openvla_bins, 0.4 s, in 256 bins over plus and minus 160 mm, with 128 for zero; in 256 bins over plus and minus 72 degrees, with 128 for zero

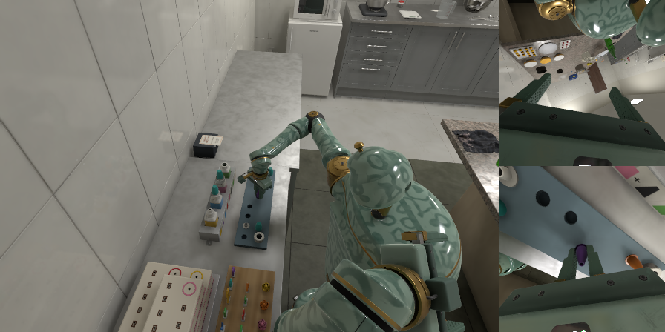R 42 125 1283, 0 73 69, -63 -54 56, 20. L 281 166 419, 81 11 58, -4 -97 24, 110. Base. Camera 1846, 0 -72 -69

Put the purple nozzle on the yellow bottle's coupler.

88 116 74 128 112 113 38 128 128 128 128 128 128 255 128 128 128
